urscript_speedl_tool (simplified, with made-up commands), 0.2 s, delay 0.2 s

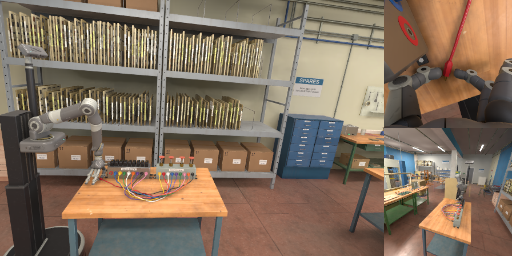R -706 917 1635, 9 99 -12, -24 -10 -97, 25, tips 0 -25 158, 30 123 158, 0 23 160, -30 125 157. Base. Camera 925, 2 24 97, 100 -8 0

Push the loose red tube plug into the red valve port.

speedl(in_tool([0.000, 0.000, 0.000, 0.00, 0.00, 0.00]), a=5)
rq_move(233)
set_thumb([0.000, 0.005, 0.000])
set_index([0.000, 0.000, 0.000])
set_middle([0.000, -0.008, 0.000])
set_ring([0.000, 0.000, 0.000])
set_base([0.000, 0.000, 0.00])
